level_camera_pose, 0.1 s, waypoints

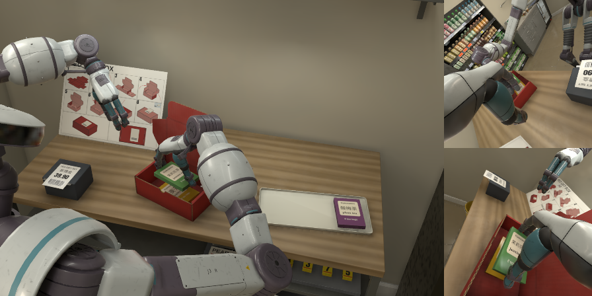R -136 956 1177, 2 100 7, -79 -2 61, 119, tips 20 -16 151, 30 122 154, 6 124 155. L -348 851 1325, 20 98 -2, -57 13 81, 60, tips 22 -18 153, 30 -98 155, 6 -98 155. Base. Camera 1057, 1 59 81, 100 -2 0
R466739544502600507421498561119t500500500i500500500m500500500 L413713581520598498443513581060t500500500i500500500m500500500 B500500500

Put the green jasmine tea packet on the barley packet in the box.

R467751545502600506421498561104t500518505i500487502m500496501 L413713581520598499442512580060t500501500i500501500
